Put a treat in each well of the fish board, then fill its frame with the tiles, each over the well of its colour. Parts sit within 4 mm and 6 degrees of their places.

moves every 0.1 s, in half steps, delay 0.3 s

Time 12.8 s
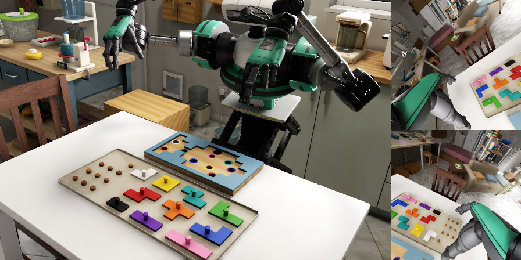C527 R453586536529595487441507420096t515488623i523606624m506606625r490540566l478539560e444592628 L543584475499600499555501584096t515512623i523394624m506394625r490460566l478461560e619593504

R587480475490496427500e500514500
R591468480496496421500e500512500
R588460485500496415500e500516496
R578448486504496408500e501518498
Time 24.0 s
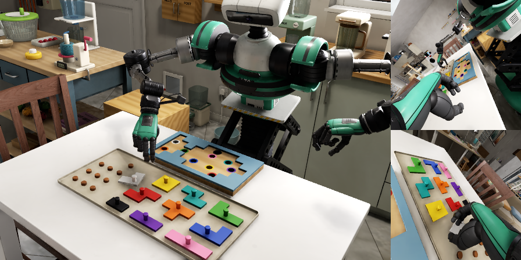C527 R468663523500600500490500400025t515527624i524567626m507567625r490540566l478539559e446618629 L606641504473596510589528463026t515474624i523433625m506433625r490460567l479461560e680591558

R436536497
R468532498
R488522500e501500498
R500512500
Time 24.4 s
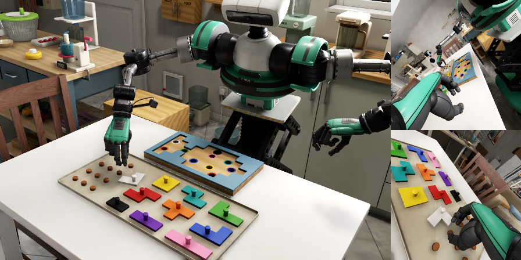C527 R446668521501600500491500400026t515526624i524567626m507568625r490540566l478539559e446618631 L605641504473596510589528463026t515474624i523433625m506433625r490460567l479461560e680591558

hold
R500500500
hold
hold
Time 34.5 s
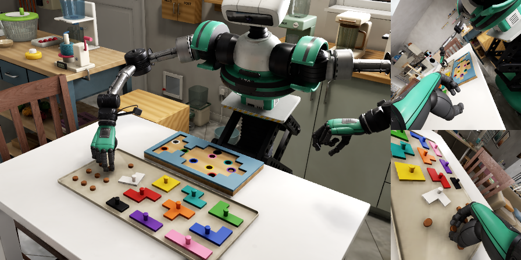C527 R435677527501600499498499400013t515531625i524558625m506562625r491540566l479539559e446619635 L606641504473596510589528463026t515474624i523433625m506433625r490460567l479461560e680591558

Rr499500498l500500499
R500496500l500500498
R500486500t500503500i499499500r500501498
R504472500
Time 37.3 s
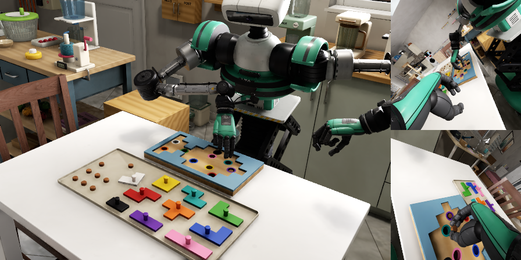C527 R537668539501600499498499400011t514533624i524556625m507561625r490541562l478539556e460632603 L606641504473596510589528463026t515474624i523433625m506433625r490460567l479461560e680591558

R500500500
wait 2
R501504503
R502510504
R502516504
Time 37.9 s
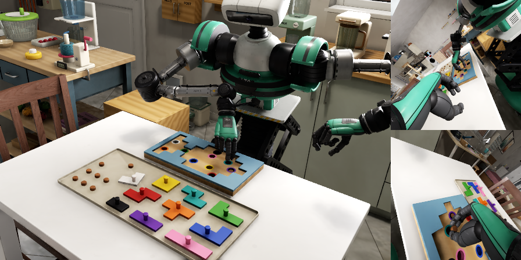C527 R538670539501600499498499400011t514533624i524556625m507561625r490541562l478539556e461633603 L606641504473596510589528463026t515474624i523433625m506433625r490460567l479461560e680591558

R502516501t500502499
R500512500t500501500i500499500m500499500
R500506500t500499500i500501500m500501500
R500502500t500499500i500502500m500502500
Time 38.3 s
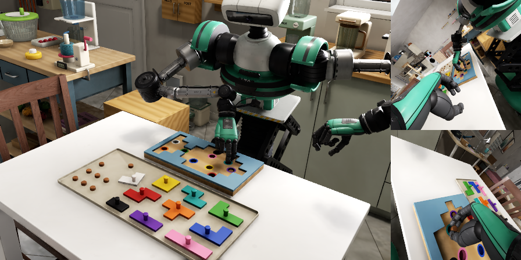C527 R538672539501600500498500400011t514533624i524556625m507562625r490541562l478539556e462634604 L606641504473596510589528463026t515474624i523433625m506433625r490460567l479461560e680591558

Rt500498500i500503500m500502500
Rt500497500i500503500m500503500
Ri500506500r500500501l500500501
Rt501499500m500501500r500500502l500500502
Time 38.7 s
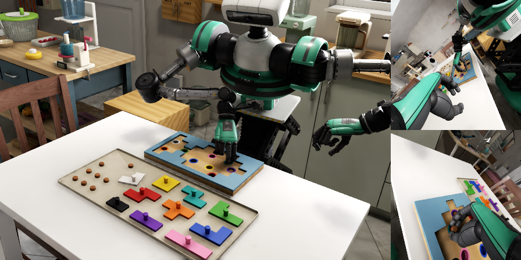C527 R538673539501600499498499400013t514532625i524557625m507563625r490541562l478539556e462635604 L606641504473596510589528463026t515474624i523433625m506433625r490460567l479461560e680591558

Rm500499500
R500498500r500500502
R500486500l501500501
R496474500t500498500i500503500m500502500r500500502
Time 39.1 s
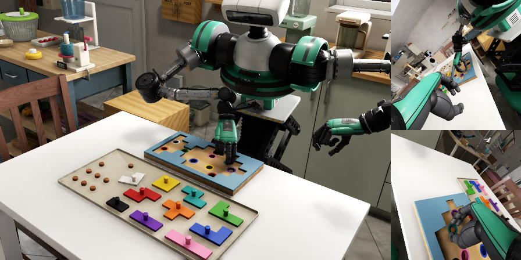C527 R538673539501600499498499400020t514529625i524563625m507565625r490541563l478539557e462635604 L606641504473596510589528463026t515474624i523433625m506433625r490460567l479461560e680591558

R475468494t500497500m500503500
R448468485i500503500l500500501
R420472477e459462542
R401480472e455460555
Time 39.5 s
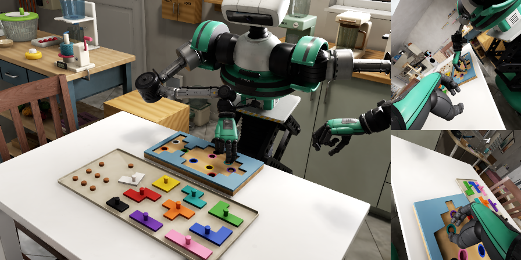C527 R538671539501600499498499400021t515529625i524565625m507565625r490541565l479539559e461634604 L606641504473596510589528463026t515474624i523433625m506433625r490460567l479461560e680591558

R390486468e459462560
R389490469
R389490469
R389494469
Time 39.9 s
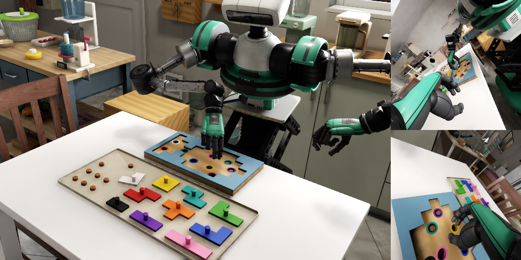C527 R523665535501600499498499400026t514526625i524567625m507567625r490541566l479539560e454627611 L606641504473596510589528463026t515474624i523433625m506433625r490460567l479461560e680591558

R388496467
R390498468
R390500468
R389500469
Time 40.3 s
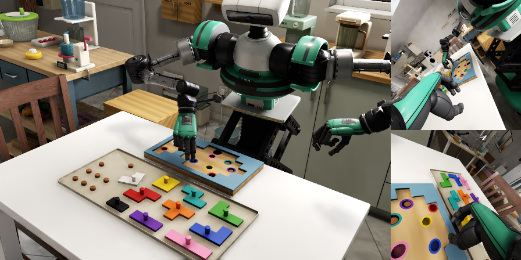C527 R497664528501600500498500400026t514526625i524567625m507567625r490541566l479539560e448620624 L606641504473596510589528463026t515474624i523433625m506433625r490460567l479461560e680591558

R389502469e494484506
R389504469
R389506469
R390508468
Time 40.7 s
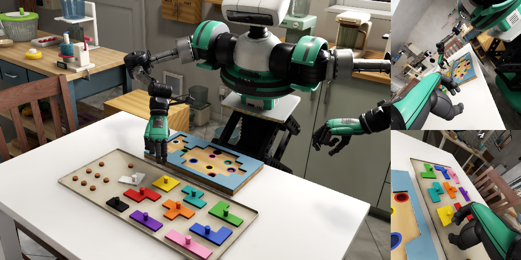C527 R475664521501600500498500400026t514526625i524567625m507567625r490541566l479539560e447618627 L606641504473596510589528463026t515474624i523433625m506433625r490460567l479461560e680591558

R392512469
R397516472
R417522478
R440524483
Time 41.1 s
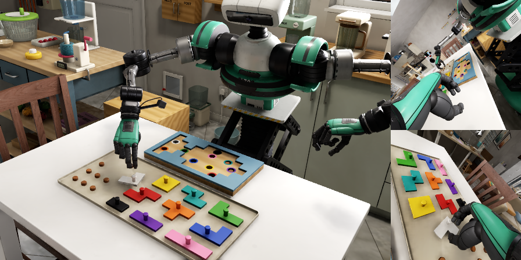C527 R452665514501600500498500400026t514526625i524567625m507567625r490541566l479539560e447617623 L606641504473596509589528463026t515474624i523433625m506433625r490460567l479461560e680591558

R468520491
R488514497
R500508500
hold
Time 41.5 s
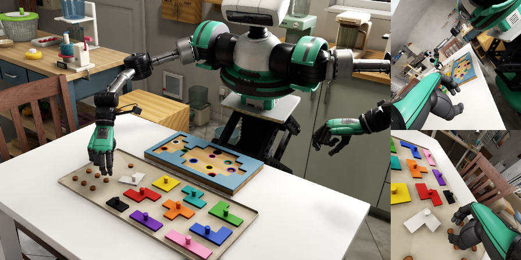C527 R437669510502600500498500400026t514526625i524567625m507567625r490541566l479539560e449619618 L605641504473596509589528463026t515474624i523433625m506433625r490460567l479461560e680591558

hold
hold
hold
R500506500499500502500
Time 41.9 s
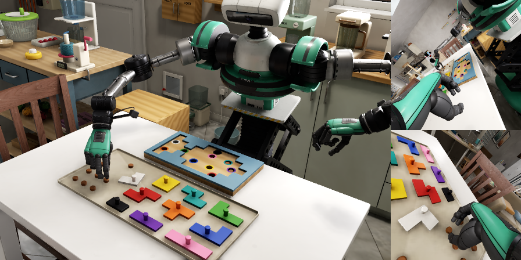C527 R436671510501600499498499400026t514526625i524567625m507567625r490541566l479539560e449619617 L606641504473596510589528463026t515474624i523433625m506433625r490460567l479461560e680591558

R500516500t501504500i500497500m500497500
R502524501t501506500i500495500m500495500
R502526501t500506500i500495500
R500520500t500505500i500495500m500495500
R500512500t500505500i500495500m500495500
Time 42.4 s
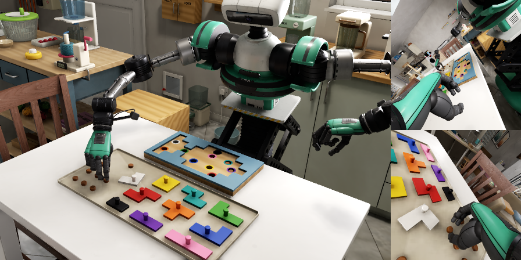C527 R436673510500600499498499400023t515528625i524566625m507566625r490541566l479539560e449620618 L606641504473596510589528463026t515474624i523433625m506433625r490460567l479461560e680591558

R500504500t500502500i500495500m500495500
Rt500500499i500494500m499501500
Rt500504499i500499499m499498499r500500499
Rt500506499r500500498l500500498
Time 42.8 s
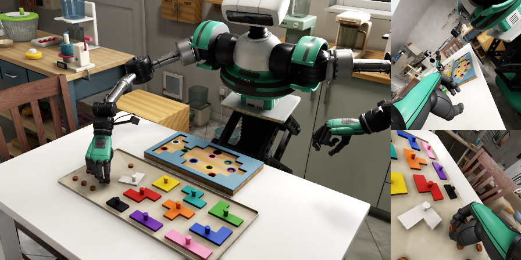C527 R436677510500600499498499400012t515533625i524560626m507560626r490541566l479539560e450622617 L606641504473596510589528463026t515474624i523433625m506433625r490460567l479461560e680591558

Rr500500497
Rl500500498
Ri499498500
hold
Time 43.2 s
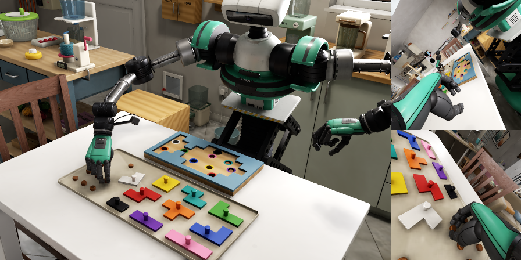C527 R436677510500600499498499400011t515534625i524559625m506560625r490541564l478539558e450622617 L606641504473596510589528463026t515474624i523433625m506433625r490460567l479461560e680591558

R500500500
R500488500
R503474502
R522458510500496500500e489478517
R547450523500490500500
R572454536500480500500
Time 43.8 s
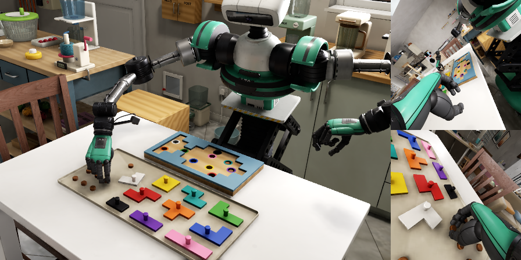C527 R436676510500600499498499400011t515534625i524559626m506560626r490541563l478539557e450621617 L606641504473596510589528463026t515474624i523433625m506433625r490460567l479461560e680591558

R590466546500472500500
R599478549501468498500
R602482551501466498500
R602488551501466498500
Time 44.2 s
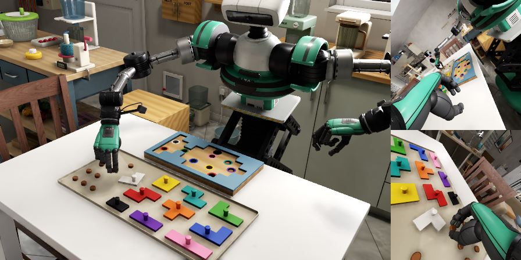C527 R447667515500600499508499400011t515534625i524559626m506561626r490541563l478539557e447617626 L606641504473596510589528463026t515474624i523433625m506433625r490460567l479461560e680591558

R604490550501466498500
R604494550501466498500e497494519
R602496551501466498500e498496518
R602498551501466498500e500498512
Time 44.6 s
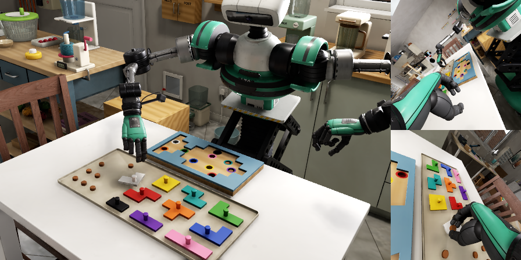C527 R464664524500600499527499404011t515534625i524559626m506561626r490541563l478539557e446617632 L605641504473596510589528463026t515474624i523433625m506433625r490460567l479461560e680591558

R602500551501466498500
R602502551501468498500
R602504551501468498500
R601504550501466498500
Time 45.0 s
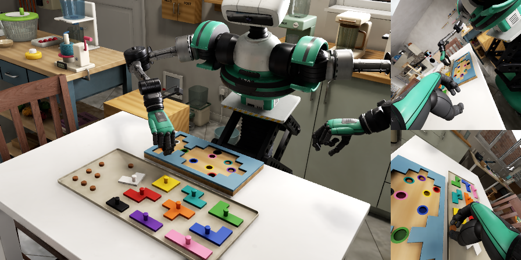C527 R488663536500600499552499414011t515534625i524559626m506561626r490541563l478539557e446616636 L605641504473596510589528463026t515474624i523433625m506433625r490460567l479461560e680591558

R601508550501466498500
R599512549500468500500e505514474
R594516546500472500500
R574520536501482498500
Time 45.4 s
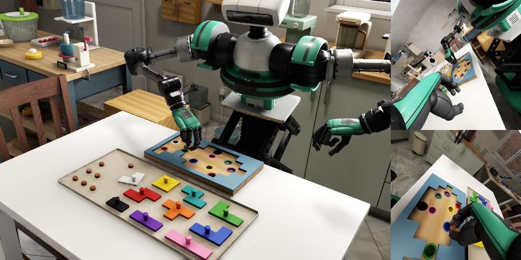C527 R509664546500600499570499429011t515534625i524559626m506561626r490541563l478539557e446619634 L606641504473596510589528463026t515474624i523433625m506433625r490460567l479461560e680591558

R554522527501490498500
R528520516
R510514506
R500508500
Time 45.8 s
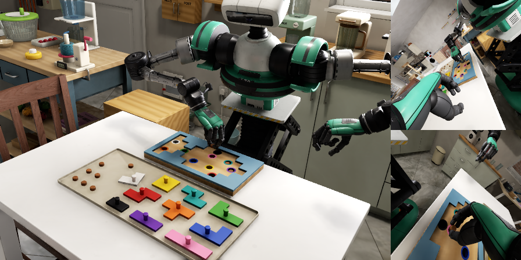C527 R525667554500600499581499441011t515534625i524559626m506561626r490541563l478539557e447622630 L606641504473596510589528463026t515474624i523433625m506433625r490460567l479461560e680592558

hold
R500500500
hold
hold
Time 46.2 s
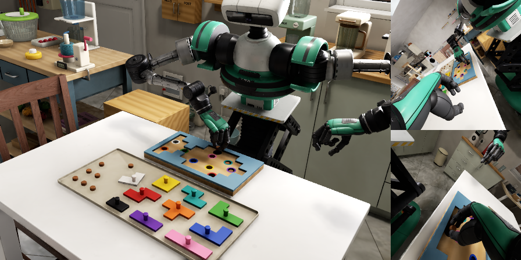C527 R528670556501600499582499442011t515534625i524559626m506561626r490541563l478539557e448624629 L606641504473596510589528463026t515474624i523433625m506433625r490460567l479461560e680592558

R499504502
R497508501502500501500
R497512501
R497512501t499503499r500500499l500500499
R499510502t500501500i500499500m500499500l500500499
R500506500t500499500i500501500m500501500r500500501l500500501
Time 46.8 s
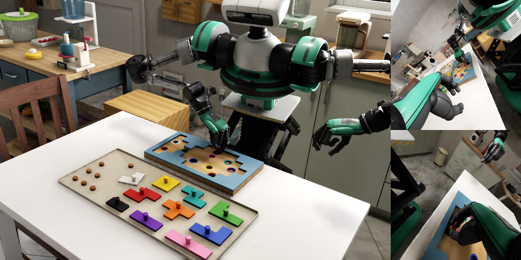C527 R528671556500600500582500442011t515534625i524559626m506561626r490541563l478539557e448625629 L606641504473596510589528463026t515474624i523433625m506433625r490460567l479461560e680592558

R500504500t500499500i500502500m500502500r500500501l500500501
Rt500498500i500503500m500502500
Rt500498500i500503500m500503500
Rt500496500i500504500m500503500
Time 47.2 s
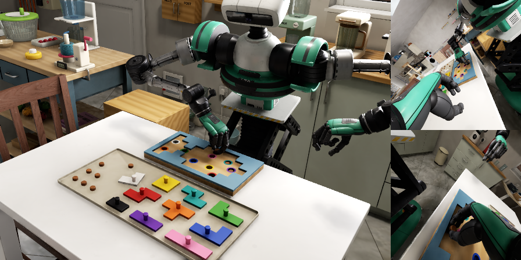C527 R528673556500600500582500442013t515533625i524560626m506561626r490540563l478539557e449625629 L606641504473596510589528463026t515474624i523433625m506433625r490460567l479461560e680592558

Rm500501500r500500501l501500501
Rt501499500i500501500r500500502
R500496500l500500501
R500486500t500501499l500500501
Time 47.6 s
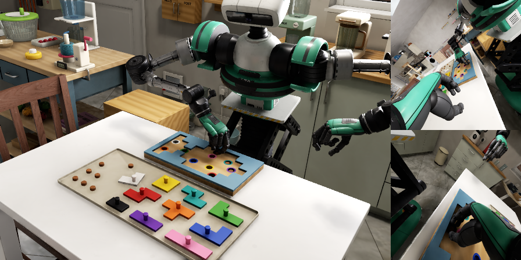C527 R528673556500600500582500442019t514530625i524563626m506564626r490540564l478539558e449625629 L606641504473596510589528463026t515474624i523433625m506433625r490460567l479461560e680592558

R496474500t500499499i500501499m500501499
R477470495500502500500t500497500i500503500m500503500
R452470490500504500500t500497500i500503500m500503500
R423474484500506500500
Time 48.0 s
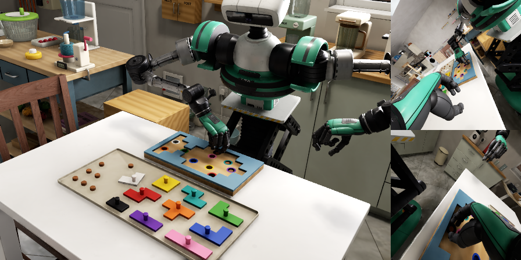C527 R528672556500600500582500442020t515529625i524564626m506564626r490540565l479539559e448624629 L606641504473596510589528463026t515474624i523433625m506433625r490460567l479461560e680592558

R403480478500510500500
R392486476500512500500
R389490476500512500500
R389492476500512500500
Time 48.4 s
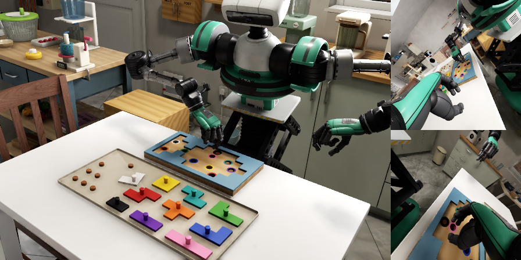C527 R519666554500600500580500440026t515527624i524567625m506567626r490540566l479539559e447620634 L606641504473596510589528463026t515474624i523433625m506433625r490460567l479461560e680592558

R389494476500512500500
R389498476500512500500e499486513
R390498475499512502500e498486503
R389500476501512503500
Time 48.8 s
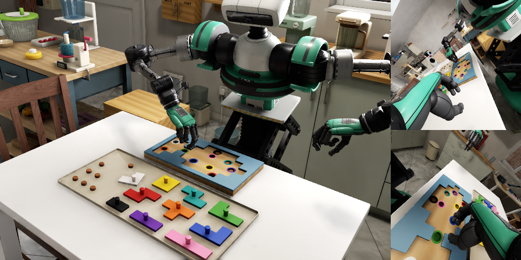C527 R497664549501600499575499434026t515526624i524567625m506567626r490540566l479539559e446616642 L606641504473596510589528463026t515474624i523433625m506433625r490460567l479461560e680592558

R389502476502512501500
R389502476500512500500
R390504475499512502500
R390506475499512502500
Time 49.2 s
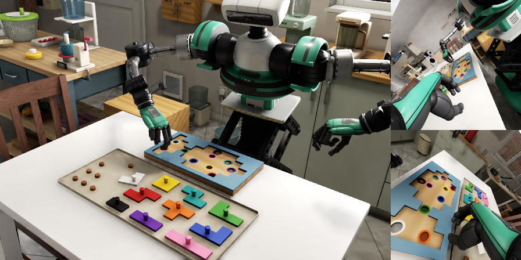C527 R474664544500600500569499428026t515526624i524567625m506567626r490540566l479539559e445614643 L606641504473596510589528463026t515474624i523433625m506433625r490460567l479461560e680591558

R392508476499512502500
R394512477499510502500
R398516477499510502500
R418522483502508501500e505502456
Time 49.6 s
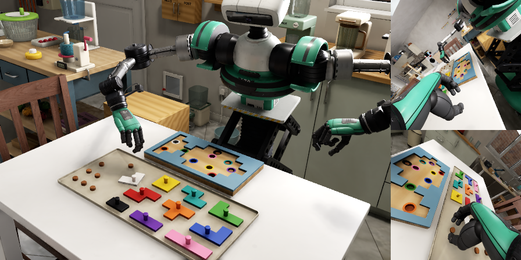C527 R451665539501600499563499422026t515526624i524567625m506567626r490540566l479539559e445615639 L606641504473596509589528463026t515474624i523433625m506433625r490460567l479461560e680591558

R444524488
R469520492
R489516498499500502500
hold
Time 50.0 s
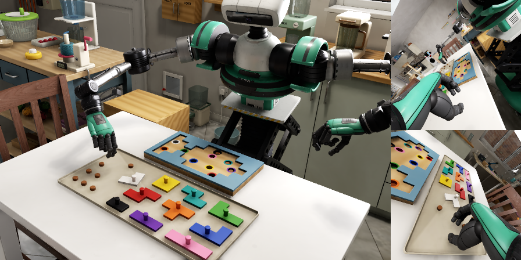C527 R431668535501600499557499418026t515526624i524567625m506567626r490540566l479539559e446616630 L605641504473596509589528463026t515474624i523433625m506433625r490460567l479461560e680591558

hold
hold
R500500500
hold
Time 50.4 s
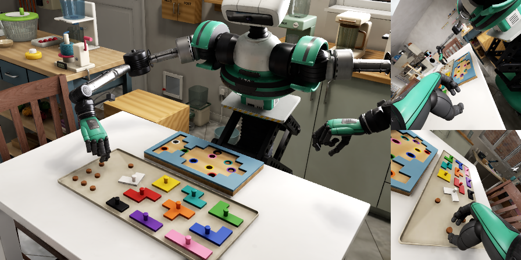C527 R427671534501600499557499418026t515526624i524567625m506567626r490540566l479539559e446617627 L605641504473596510589528463026t515474624i523433625m506433625r490460567l479461560e680591558

hold
R498508499
R498516499t500504500i500497500m500497500
R500524500t500506500i500495500m500495500
R500524500i500495500m500495500
R500520500t500505500i500495500m500494500
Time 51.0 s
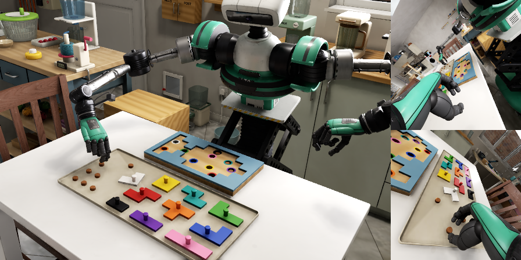C527 R427672534500600499557499418026t515526624i524567625m506567626r490540566l479539559e447618627 L606641504473596510589528463026t515474624i523433625m506433625r490460567l479461560e680591558

R500512500t500504500i500495500m500494500
Rt500504500i500495500m500494500
Rt500499500i500494500m500500499
Rt500503499i500498499m500497498
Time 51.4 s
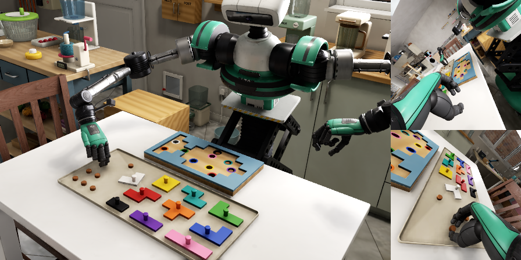C527 R427677534501600499557499418014t515532624i524562626m506561626r490540566l479539559e447619626 L605641504473596510589528463026t515474624i523433625m506433625r490460567l479461560e680591558

Rt500505499r500500499l500500499
Ri500501499r500500498l500500498
Ri499500500m500498500
Rr500500498
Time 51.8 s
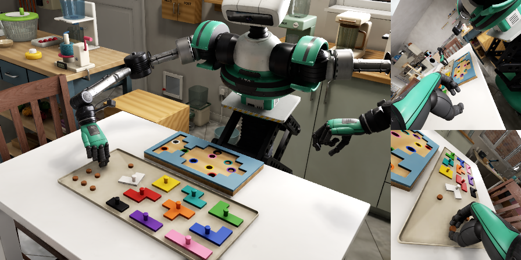C527 R427677534500600499557499418012t515532625i524557626m506559625r490540566l479539559e447619626 L606641504473596510589528463026t515474624i523433625m506433625r490460567l479461560e680591558

hold
R500500500
R500488500
R504472500
